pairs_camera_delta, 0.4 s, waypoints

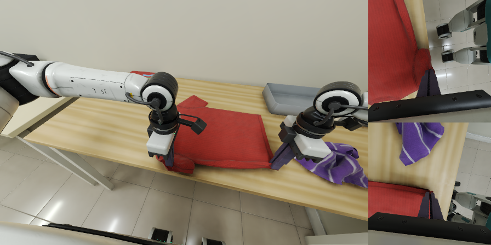R 316 145 434, -2 75 66, -22 64 -74, 5. L -48 130 421, -1 74 68, -22 66 -72, 3. Base. Head 9 46. Camera 450, 0 -70 -72

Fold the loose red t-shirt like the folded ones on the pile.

R: position x=+2 y=-10 z=+0 rotation rx=-5.3 ry=-0.7 rz=+0.7 grip=+2 | L: position x=+5 y=-33 z=-2 rotation rx=-3.8 ry=-0.7 rz=+0.6 grip=-3 | base forward=+0 left=+0 turn_left=+0.0
